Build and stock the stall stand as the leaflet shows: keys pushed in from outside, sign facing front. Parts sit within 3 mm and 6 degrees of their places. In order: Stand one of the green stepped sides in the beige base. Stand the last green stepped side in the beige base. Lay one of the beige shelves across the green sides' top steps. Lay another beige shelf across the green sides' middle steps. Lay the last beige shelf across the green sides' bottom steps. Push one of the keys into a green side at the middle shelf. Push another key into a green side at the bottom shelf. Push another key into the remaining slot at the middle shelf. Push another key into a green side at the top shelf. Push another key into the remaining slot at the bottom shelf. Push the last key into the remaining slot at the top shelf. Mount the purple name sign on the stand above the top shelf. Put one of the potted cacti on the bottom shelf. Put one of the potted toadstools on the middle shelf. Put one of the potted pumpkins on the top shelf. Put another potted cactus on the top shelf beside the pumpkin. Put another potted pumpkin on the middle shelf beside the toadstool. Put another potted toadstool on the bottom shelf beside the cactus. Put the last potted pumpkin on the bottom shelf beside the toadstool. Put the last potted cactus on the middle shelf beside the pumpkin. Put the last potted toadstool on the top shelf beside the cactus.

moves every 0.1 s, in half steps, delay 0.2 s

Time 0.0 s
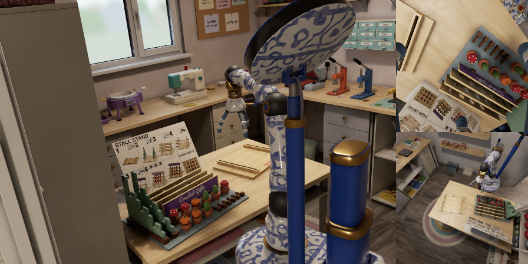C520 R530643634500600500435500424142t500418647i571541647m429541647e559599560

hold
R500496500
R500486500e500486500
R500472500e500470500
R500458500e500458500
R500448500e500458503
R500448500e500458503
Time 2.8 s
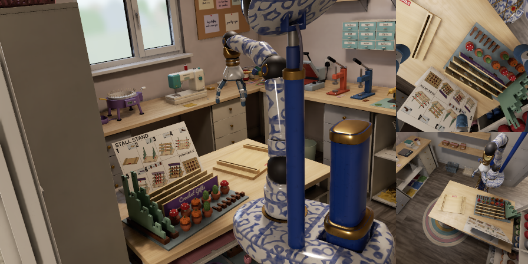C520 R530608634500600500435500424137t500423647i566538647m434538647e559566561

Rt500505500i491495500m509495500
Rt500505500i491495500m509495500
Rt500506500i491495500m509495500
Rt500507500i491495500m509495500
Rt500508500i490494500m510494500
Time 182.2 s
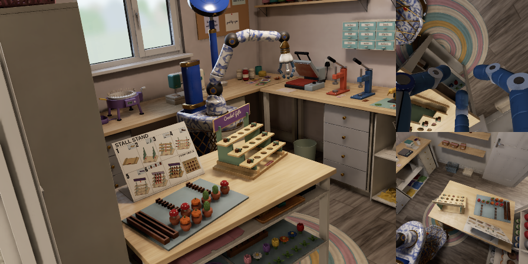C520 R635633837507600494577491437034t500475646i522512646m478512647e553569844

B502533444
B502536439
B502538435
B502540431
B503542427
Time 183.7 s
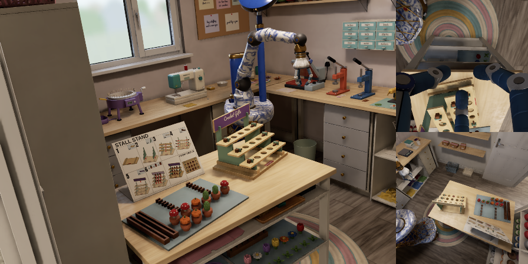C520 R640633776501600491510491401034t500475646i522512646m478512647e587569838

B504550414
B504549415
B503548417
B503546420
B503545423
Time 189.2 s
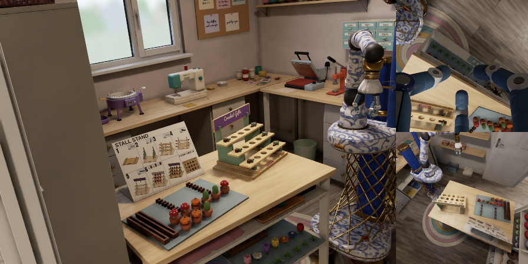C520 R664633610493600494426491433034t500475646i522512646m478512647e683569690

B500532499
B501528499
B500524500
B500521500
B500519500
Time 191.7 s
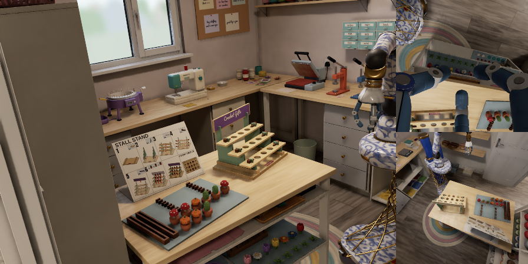C520 R648633582491600497406491467034t500475646i522513646m478512647e699567652

B504550416
B504550415
B504551414
B504551413
B504550414
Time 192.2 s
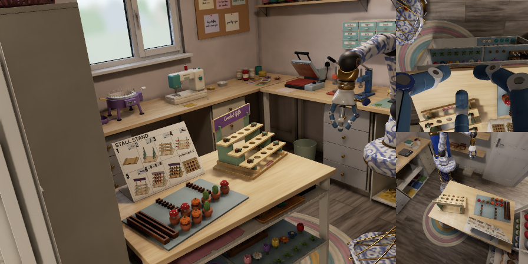C520 R624633587491600500400491497034t500475646i522513646m478512647e694567638

B505549415
B503550417
B503549419
B503547421
B503545424
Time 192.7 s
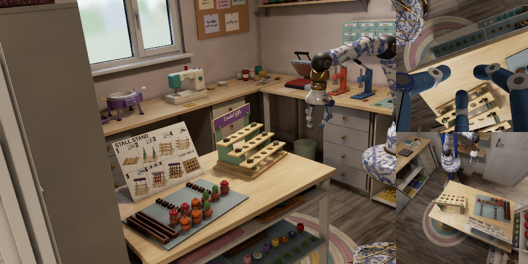C520 R604633598491600503404491525034t500475646i522513646m478512647e684568625

B503542428
B503540432
B502537437
B501534442
B501531447
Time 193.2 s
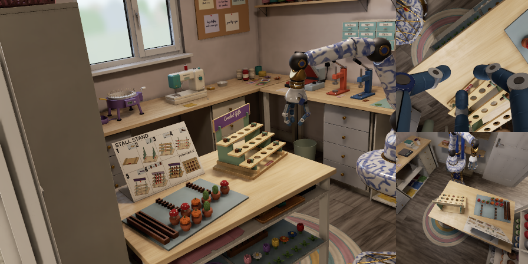C520 R588633614492600505414491551034t500475646i522513646m478512647e672568618

B502528453
B501524460
B501520466
B500516472
B500513479
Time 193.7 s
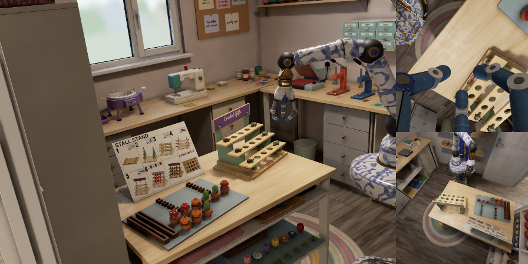C520 R579633629493600506427491568034t500475646i522513646m478512647e664568615

B500508486
B500504493
hold
hold
hold
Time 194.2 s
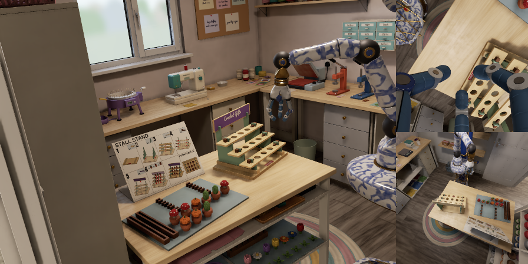C520 R577633634494600507432491573034t500475646i522513646m478512647e661568614

hold
B500501500
B502506500
B506516500
B510526500
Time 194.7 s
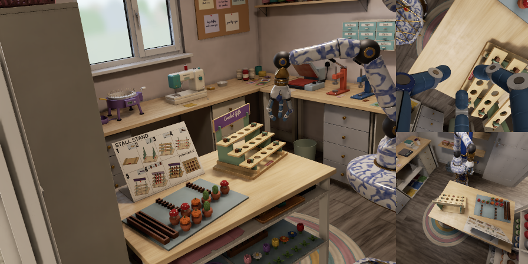C520 R577633634494600507432491573034t500475646i522513646m478512647e660568614

B513535500
B515543501
B517550501
B520555501
B521559501
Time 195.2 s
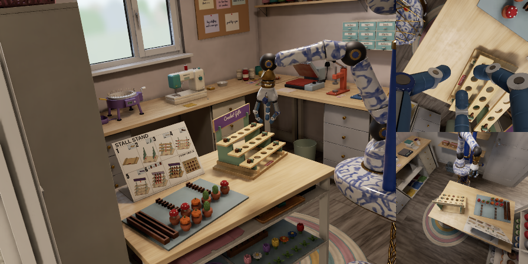C520 R562633630494600507432491573034t500475646i522513646m478512647e645568610

B522561501
B522561500
B522559500
B520556501
B519552504
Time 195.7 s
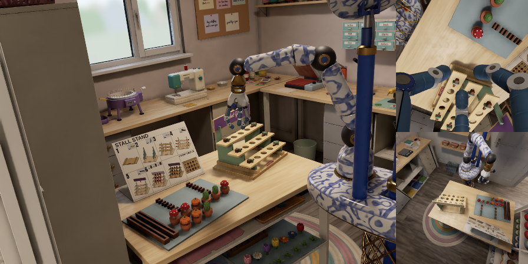C520 R526633621494600507432491573034t500475646i522513646m478512647e613568602

B517544501
B514536500
B510527500
B506517499
B502508499
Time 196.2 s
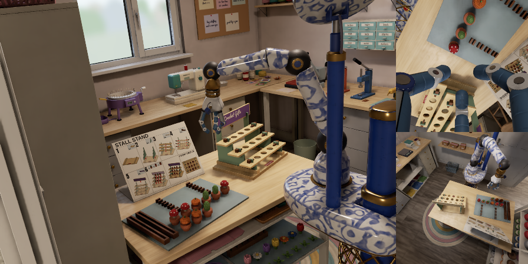C520 R501633613494600507432491572034t500475646i522513646m478512647e588567596

hold
hold
hold
hold
hold
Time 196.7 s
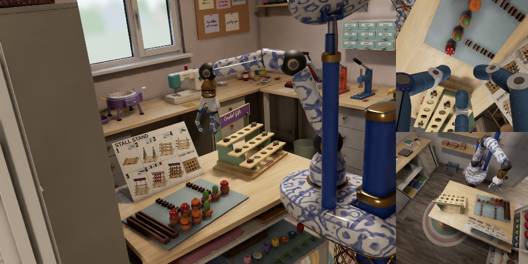C520 R499633613494600507432491572034t500475646i522513646m478512647e584567594

R501532506
R498564509
R494594511498500499500
R497610510
R498618512
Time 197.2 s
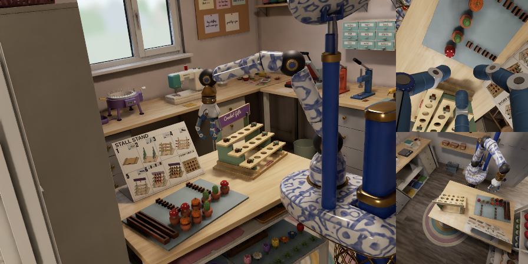C520 R498642613494600507432491572034t500475646i522513646m478512647e583568595

R500618510
R500618510
R502618510
R502616510499500502500
R504608508
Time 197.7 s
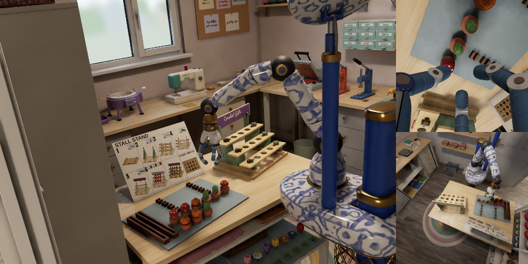C520 R498669615495600506432492572034t500475646i522513646m478512647e575572599

R503590505
R502568504
R500538503
hold
hold
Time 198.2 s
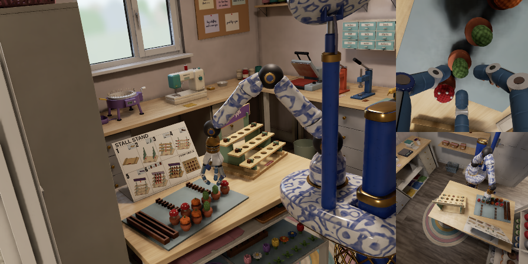C520 R498695616495600506432492572034t500475646i522513646m478512647e564580603

hold
hold
R502502504
R503502505
R505502507
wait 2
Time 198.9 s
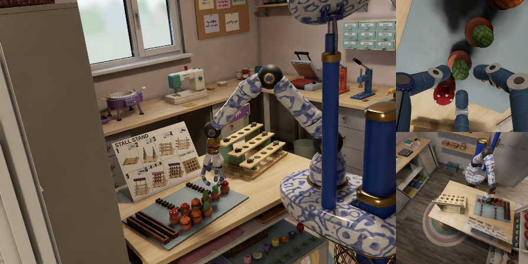C520 R498696616494600506432492572034t500475646i522513646m478512647e564580603

hold
R501520508
R501538511498502499500t500502500i498499500m503499500
R501544511t500505500i496498500m505498500
R501536506
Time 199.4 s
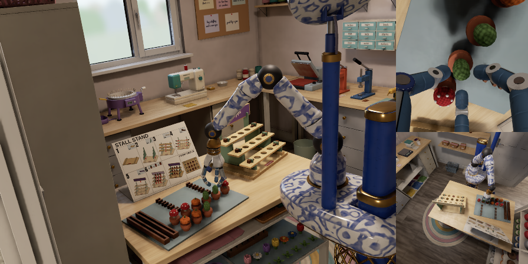C520 R499697617494600506432492572034t500475646i522513646m478512647e563581603

R502524501t500505500i496498500m505497500
R500512503t500505500i496497500m505497500
R502506504t500499500i496497500m501499500
Rt500503498i496497498m505497497
Rt500507496i490495495m510494494
Rt500512495i486493492m514492492
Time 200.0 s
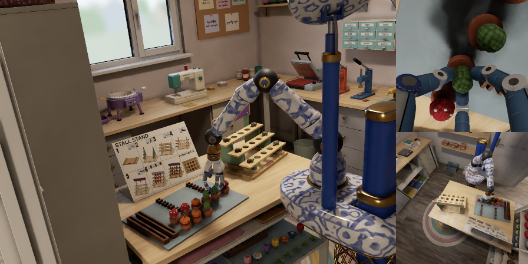C520 R499704617495600505432492573024t500480647i518510647m483510647e560584605

R502500504
R501472508t500508497i489494495m511493495
R501442518500498503500t500506498i492495496m509495496
R508420545500496503500
R519418572500494503500t500507497
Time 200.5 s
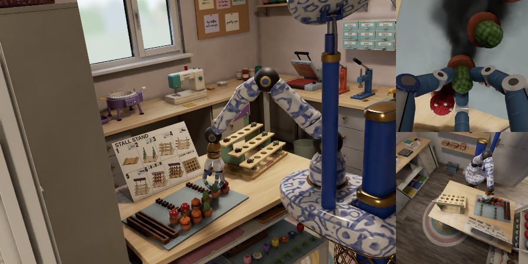C520 R499700618495600506432492573022t500481646i517510646m484509646e561583605

R542434591t500508496i490494495m511494495
R567454595498496499500t500509496i489494494m512493494
R582472592498496496500t500510495i487493493m513492493
R592484590498496496500
R595490587500496497500
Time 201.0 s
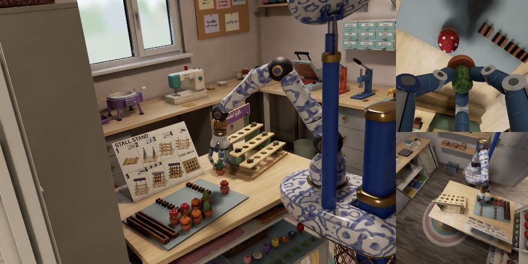C520 R507683635492600505430491570022t500481646i517510646m484509646e575575609

R597488586500496497500t500510496
R597488586
R596490588500498497500
R595494589
R592500590500498500500
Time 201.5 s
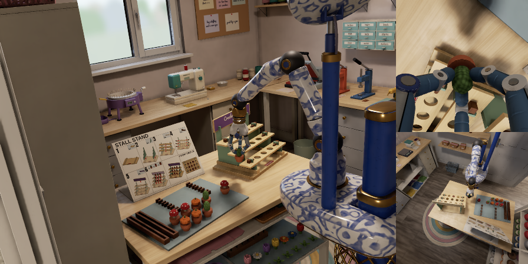C520 R532679658494600504427493568022t500481646i516510646m484509646e588571614

R589508590500498500500
R582518587503498500500t500507497i492495496m510496496
R552536566503498500500t500508497i491494495m511495495
R523548539t500509496i489493494m512494494
R505534519t500510495i487492493m513493493
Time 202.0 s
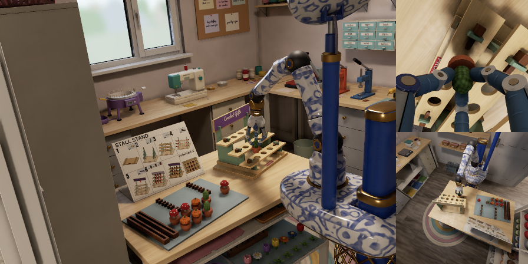C520 R556679680494600505426492566022t500481646i516510646m484509646e596573623

R501514506
Rt500508497i490493495m511494495
Rt500506498i492495496m509495496
hold
Rt500507497
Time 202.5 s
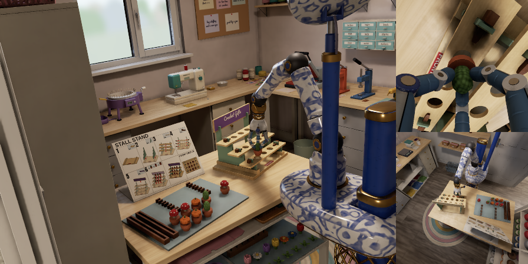C520 R559685685494600505425492566022t500481646i517510646m484509646e595576628

Ri491495496
R499504504
hold
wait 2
R494508501502500494500
R491514498505502491500
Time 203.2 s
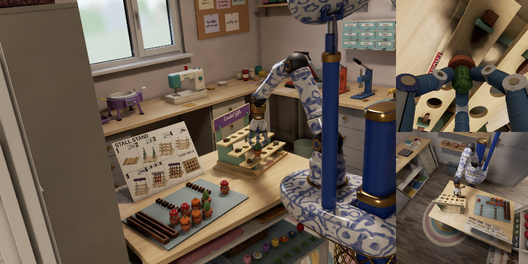C520 R559686685494600506425492566022t500481646i517509646m484509646e595576628

R493520499505502494500
R499522502
R501522506
R499522504t500506498i493496497m506496497
R500516503t500502499i498499499m502499499
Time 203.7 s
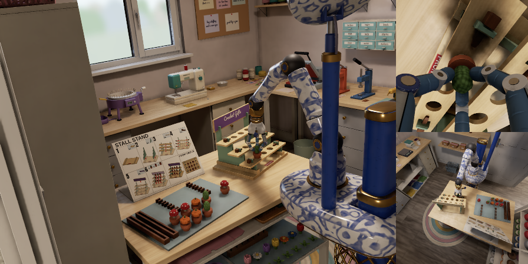C520 R558689684498600508426493566022t500481646i517509646m484509646e592577628

R500510503t500499500i501500500m499500500
R502506504t500499500i501501500m499501500
Rt500498500i502501500m499501500
Rt500498500i502501500m498501500
Rt500497500i503501500m498501500
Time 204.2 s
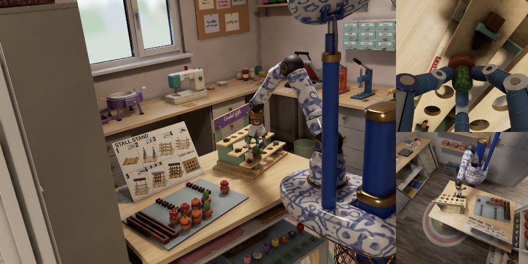C520 R558692685498600509426493566026t500479647i519510646m482510647e591578629

Ri501501500m497502500
Rm498501500
R500500503t500499500i500501500m498501500
R499478502t500499500i501501500
R490456497
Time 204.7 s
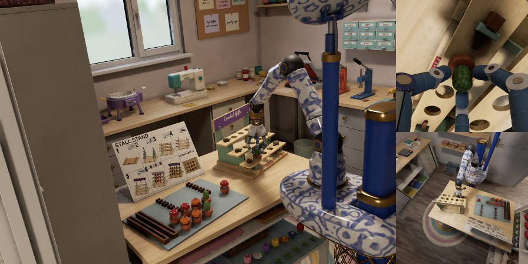C520 R558692685498600509426493566032t500476647i521512646m480512647e591578629

R463456475
R438470450500502500500t500497500i502501500m498501500
R424490428499504502500t500493500i506503500m494503500
R423506417t500494500
R425512414496504502500
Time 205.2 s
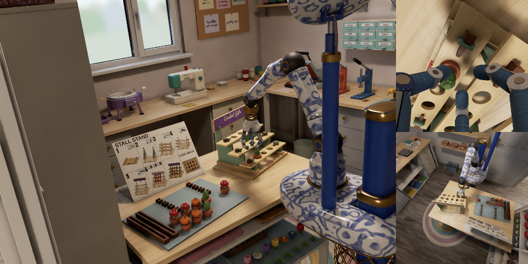C520 R548683677498600509426492567035t500474647i522513646m478513647e591574622

R428514411496504502500
R428516411496504502500
R428516411496504502500
R428516411497504503500
R431516411497504503500
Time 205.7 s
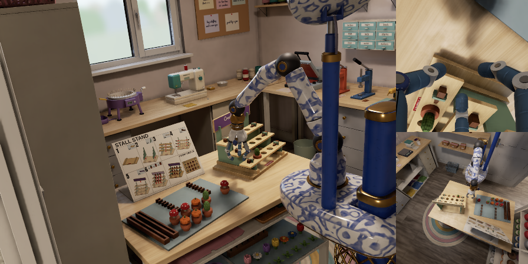C520 R529685652497600507429493570046t500469647i527515646m473515647e583573613

R435520412497504503500
R440524421497502503500
R462538451
R485550483499500502500
R499536502
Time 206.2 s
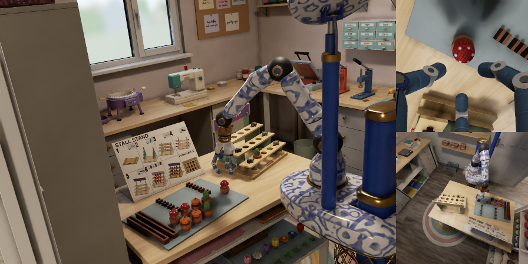C520 R513689631495600506431492572047t500469647i527515646m473515647e574574606

R502514504
hold
hold
R497522503499502502500
R495542503t500503500i498499500m503499500
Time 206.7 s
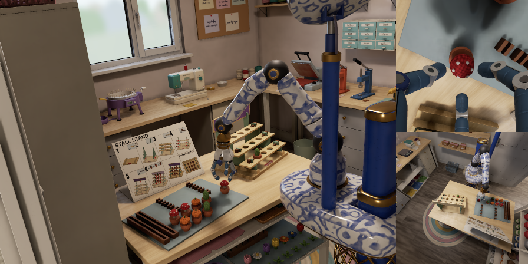C520 R511696628495600506431492572047t500469647i527515646m473515647e570577607

R496546505t500505500i496498500m505498500
R499536504t500505500
R500522503t500505500i496498500m504497500
R500512503t500499500i496498500m504497500
R500506503t500499500i500500501m502499500
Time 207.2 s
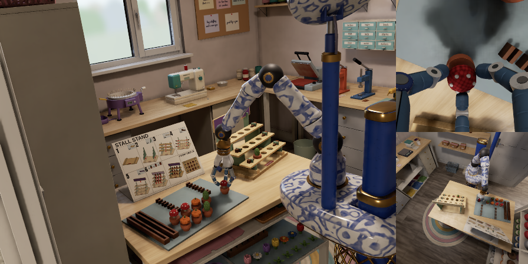C520 R510704628494600505432492573038t500473647i524514646m477514647e566581609

Rt500504498i496497498m505497498
Rt500510497i490494496m510494495
Rt500513495i486492493m514492493
R502500504t500511496
R504476511
R510448523
R527434553498500499500
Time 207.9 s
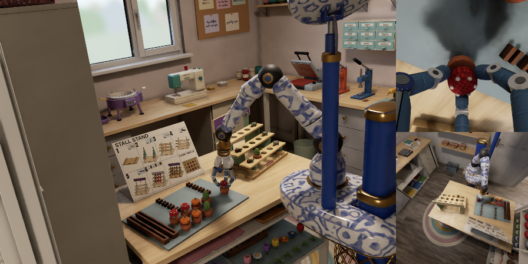C520 R510705628494600506432492573034t500475646i522513646m479512646e565581609

R541434582498498499500
R549436599
R553438600500498497500
R553438600500496497500
R554440598
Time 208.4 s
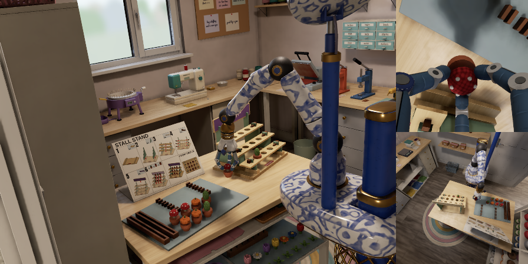C520 R518688643494600505431492572034t500475646i522513646m479512646e577575612

R557442598500496500500
R560448600500496500500
R561462606500496500500
R561476609500496500500
R559494612501494498500
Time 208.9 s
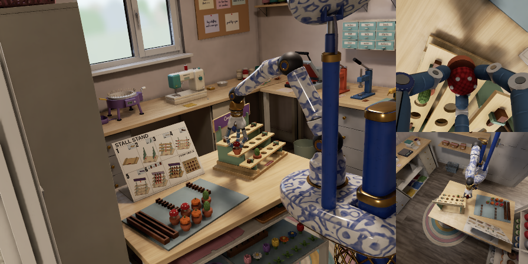C520 R533672669494600505429492570034t500475646i522513646m479512646e588573617

R553510607501494498500
R531534579
R509546546502500501500
R498534519
R499514507
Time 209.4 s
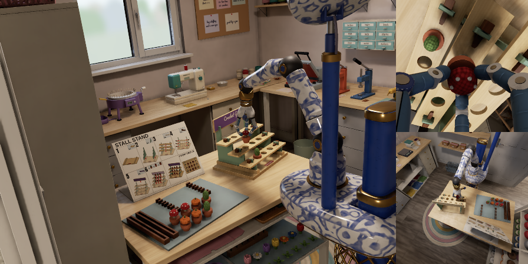C520 R546670693494600504426493567034t500475646i522513646m479512646e590580631

R500504503i487493495m514494494
hold
R497504503
R495510506499498502500
R492518507497498503500
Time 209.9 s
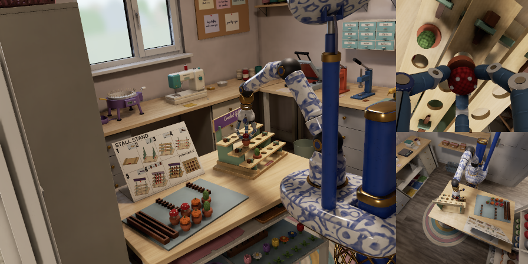C520 R546675696494600505426492567034t500475646i522513646m479512646e589581633

R495522506
R499524504
R500522503
R499522504t500508497i489495496m510495496
R499516504t500503499i496498499m503498499
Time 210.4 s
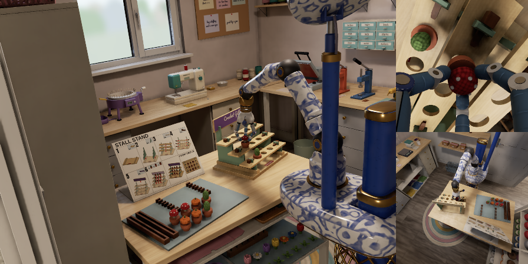C520 R545679697493600504425492566034t500475646i523513646m479513646e589583635

R500512503t500499500i501500500m499500500
Rt500498500i501500500m499501500
Rt500498500i502501500m499501500
Rt500498500i502501500m498501500
Rt500497500i503502500m497502500
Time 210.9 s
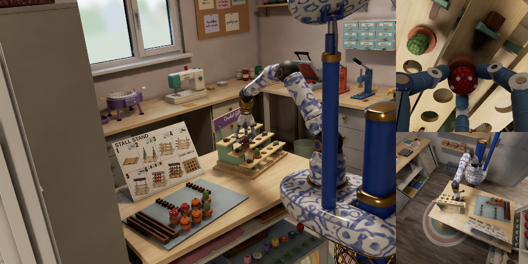C520 R545682697493600504425492566037t500474646i524514647m478513646e588584635

Ri502501500
R499498504t500498500m497501500
R496478502
R489456491t500499500
R465454464501500498500
R439466435501500496500
